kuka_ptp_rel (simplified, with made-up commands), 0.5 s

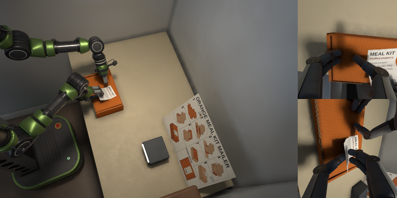R joints -30 -1 92 2 -92 23, 484 -22 898, 61 9 -79, 79 8 61, 4, tips 0 -11 145, 12 10 147, -12 11 147. L joints -9 16 67 39 -80 90, 546 79 871, 1 2 -100, -4 -100 -2, 29, tips 0 22 144, 12 -23 146, -12 -24 146. Torso joints 786. Base. Camera 406 -577 2106, 24 33 -91, 91 -40 10

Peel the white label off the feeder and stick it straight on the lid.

R: PTP_REL {A1 -0.09, A2 -0.40, A3 0.09, A4 0.00, A5 0.32, A6 0.08}
R: GRIP(0.5)
R: SET_thumb({thumb_x 0.0, thumb_y 13.4, thumb_z -6.8})
R: SET_index({index_x 0.0, index_y -11.0, index_z -5.3})
R: SET_middle({middle_x 0.0, middle_y -11.0, middle_z -5.4})
L: GRIP(32.7)
